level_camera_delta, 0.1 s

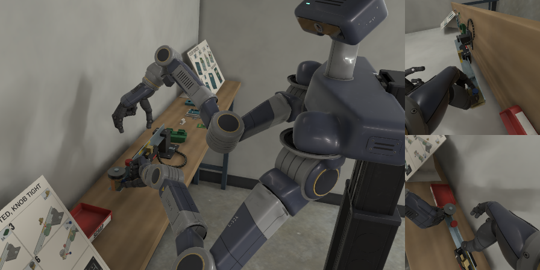R -190 477 1018, 0 100 0, -94 0 -35, 72, tips 15 3 124, 24 90 125, 6 91 125, -10 40 66, -21 39 59. L -204 621 921, -84 50 21, -25 0 -97, 4, tips 15 -33 124, 16 -61 125, 6 -44 66, -10 -40 58, -21 -40 53. Base. Camera 721, 2 44 90, 100 -5 0

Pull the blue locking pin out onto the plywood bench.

R500500500500500500501t500500500i500500500m500500500r499500500l500500500 L524500494500500500496t501489497i501510497m500499497r500499498l500499498 B500500500
